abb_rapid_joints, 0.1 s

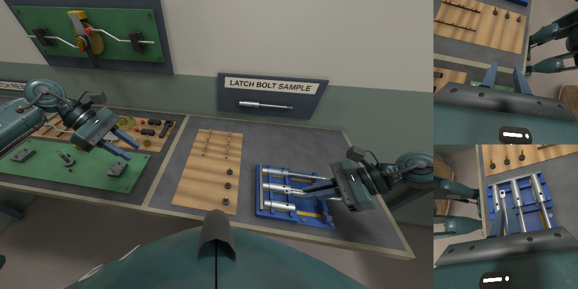R joints 67 92 -91 124 -56 44 -74, 325 -250 82, 13 71 -69, 98 -17 1, 9. L joints 48 63 -43 100 -66 87 -69, 420 240 150, -12 -66 -74, -99 17 0, 34. Torso joints 364. Base. Camera 110 0 494, 70 0 -72, 0 -100 0
T_ROB_R: MoveAbsJ [67.0,92.4,-91.5,124.4,-56.2,43.8,-73.6], vmax, fine, tool0;
T_ROB_R: g_MoveTo 9.0;
T_ROB_L: MoveAbsJ [48.5,62.9,-42.7,100.1,-66.3,86.8,-68.6], vmax, fine, tool0;
T_ROB_L: g_MoveTo 34.4;
Set_torso [364.4];
Set_base [0.0,0.0,0.0];

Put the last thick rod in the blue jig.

T_ROB_R: MoveAbsJ [65.1,97.4,-93.3,123.6,-51.7,45.1,-82.8], vmax, fine, tool0;
T_ROB_R: g_MoveTo 0.0;
T_ROB_L: MoveAbsJ [48.5,62.9,-42.7,100.1,-66.4,86.9,-68.6], vmax, fine, tool0;
